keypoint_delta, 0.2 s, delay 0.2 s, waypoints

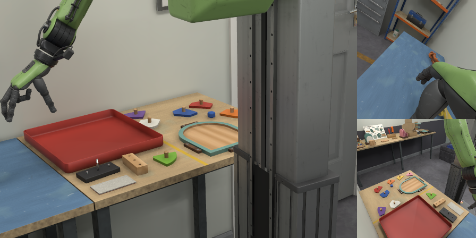R -414 508 1487, 0 100 0, -90 0 -43, 96, tips 15 -12 123, 24 105 124, 6 106 125, -10 40 66. Base. Camera 727, -1 34 94, 100 4 0

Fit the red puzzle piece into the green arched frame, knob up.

R503499501499500499498499499t500500500i499500500m500500500r500500501 B447499522
